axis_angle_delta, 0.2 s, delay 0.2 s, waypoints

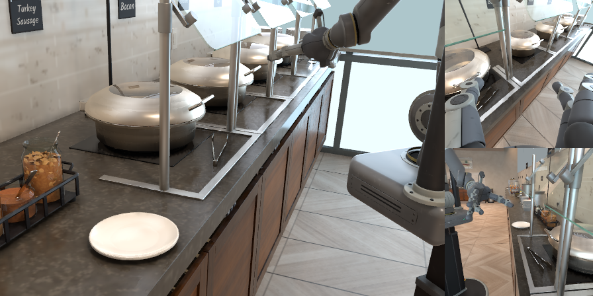R 643 -15 337, 91 -2 -42, -4 -100 -3, 144, tips 0 -85 177, 30 124 158, 0 82 179, -30 124 158. Camera -601 861 574, 84 -42 -35, -44 -90 5

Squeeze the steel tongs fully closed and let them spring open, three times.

position: 3.8 2.9 -7.3; rotation: 0.52 0.80 -0.28 10.0; gripper: 11.6; thumb: 0.0 1.3 0.0; index: 0.0 0.1 -0.1; middle: 0.0 -1.7 0.0; ring: 0.0 0.1 -0.1
